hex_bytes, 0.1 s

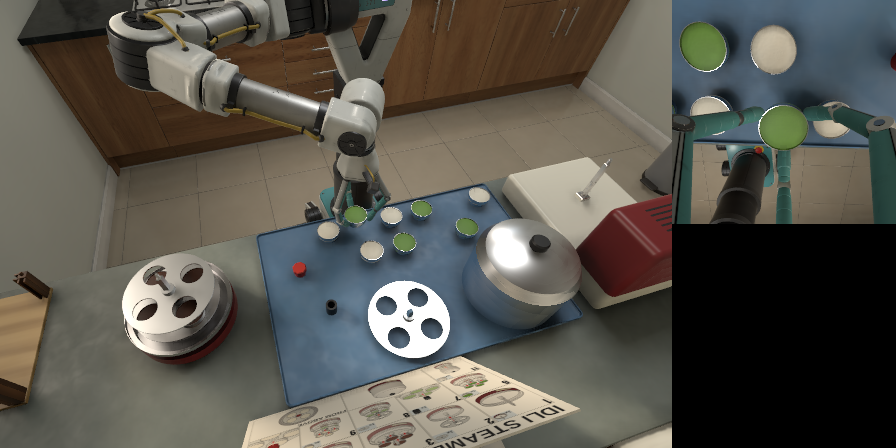R 39 658 542, 0 100 -1, -98 0 20, 48, tips 0 -31 199, 26 15 199, -26 15 199. Base. Camera 734, -1 79 62, 100 1 0

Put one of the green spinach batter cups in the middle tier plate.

8BA8B1766800800800CF3800800800800800800800800800800800800
